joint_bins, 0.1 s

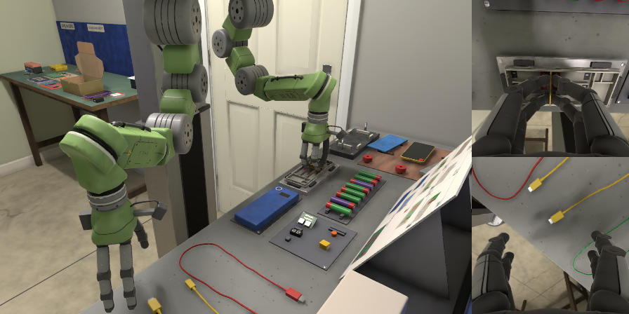R joints 71 -15 64 66 69 -155 51, 219 -570 82, 3 2 -100, 58 -82 0, 126, tips 18 -74 147, 18 74 147, -18 74 147, -18 -74 147. L joints -23 -48 83 67 46 -128 148, 362 75 34, 0 0 -100, -19 -98 0, 0, tips 18 6 146, 18 -6 146, -18 -6 146, -18 7 145. Torso joints 737. Base. Camera 638 -876 537, -46 77 -44, 87 50 -3

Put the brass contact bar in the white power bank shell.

128 128 128 128 128 128 128 255 128 128 128 128 128 128 128 128 128 128 128 128 128 128 128 128 128 128 128 1 128 128 128 128 128 128 128 128 128 128 128 128 128 128 128 128
